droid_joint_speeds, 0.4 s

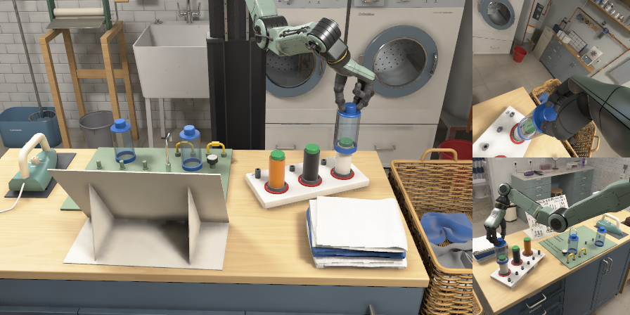R joints -17 47 63 39 -107 -78, 648 301 1134, -1 0 -100, -32 95 0, 29, tips 20 30 149, 31 79 150, 8 78 150, -13 52 67. Torso joints 819. Camera 1926 -94 1725, -86 3 -51, 5 100 -2

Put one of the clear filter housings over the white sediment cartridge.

[0.00, -0.08, -0.24, -0.05, 0.26, -0.21, 0.88, 0.000, 0.000, 0.000, 0.000, 0.000, 0.000, 0.000, 0.000, 0.000, 0.000, 0.000, 0.000, 0.000]
